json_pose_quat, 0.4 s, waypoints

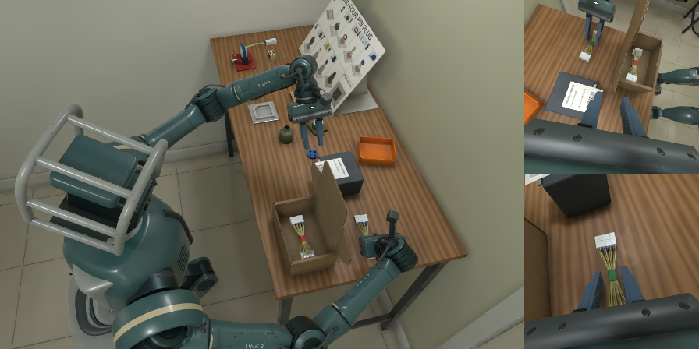R 645 -120 829, 16 62 -77, 97 -25 -1, 31. L 565 125 1022, -4 -54 -84, -100 9 -1, 30. Base. Camera 149 -507 1867, 23 55 -80, 93 -38 0
{"right": {"position": [0.645, -0.120, 0.829], "rotation": [0.212, -0.744, -0.574, -0.268], "gripper": 0.031}, "left": {"position": [0.565, 0.125, 1.022], "rotation": [0.205, 0.648, -0.708, 0.194], "gripper": 0.030}, "base": [0.000, 0.000, 0.000]}

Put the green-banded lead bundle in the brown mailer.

{"right": {"position": [0.646, -0.117, 0.818], "rotation": [0.211, -0.745, -0.573, -0.268]}}
